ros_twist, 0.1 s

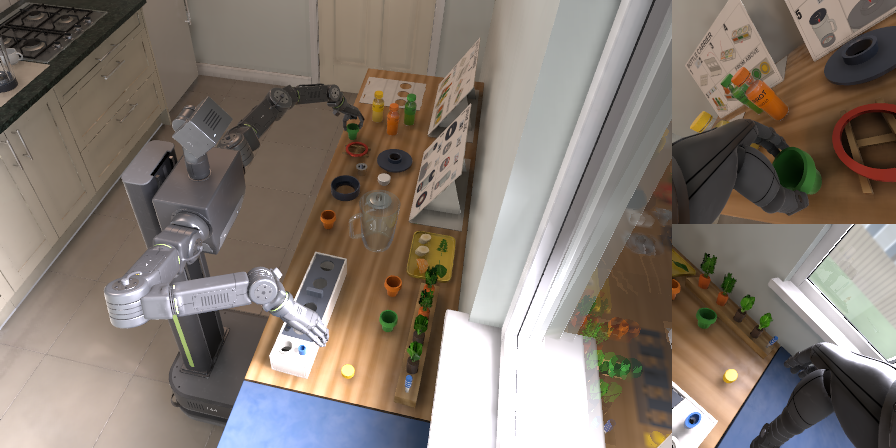R 468 -361 1112, 0 0 -100, 100 0 0, 81, tips 13 -10 103, 18 89 104, 3 90 105, -11 90 102, -24 88 86. L 337 799 906, 0 0 -100, -87 -50 -1, 47, tips 13 -9 105, 20 -69 106, 5 -69 105, -8 -34 53, -17 -33 48. Base. Camera 731 -1112 2306, -17 68 -71, 97 23 0

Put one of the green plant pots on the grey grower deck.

right_twist: {linear: {x: 0.000, y: 0.000, z: 0.000}, angular: {x: 0.00, y: 0.00, z: 0.00}}
right_gripper: {position: 0.081}
right_thumb: {thumb_x: 0.000, thumb_y: 0.000, thumb_z: 0.000}
right_index: {index_x: 0.000, index_y: 0.000, index_z: 0.000}
right_middle: {middle_x: 0.000, middle_y: 0.000, middle_z: 0.000}
right_ring: {ring_x: 0.000, ring_y: 0.000, ring_z: 0.000}
right_little: {little_x: 0.000, little_y: 0.000, little_z: 0.000}
left_twist: {linear: {x: 0.002, y: -0.005, z: 0.084}, angular: {x: 0.00, y: 0.00, z: 0.00}}
left_gripper: {position: 0.032}
left_thumb: {thumb_x: 0.000, thumb_y: 0.000, thumb_z: 0.000}
left_index: {index_x: 0.000, index_y: 0.000, index_z: 0.000}
left_middle: {middle_x: 0.000, middle_y: 0.000, middle_z: 0.000}
left_ring: {ring_x: 0.000, ring_y: 0.000, ring_z: 0.000}
left_little: {little_x: 0.000, little_y: 0.000, little_z: 0.000}
cmd_vel: {linear: {x: 0.000, y: 0.000}, angular: {z: 0.00}}
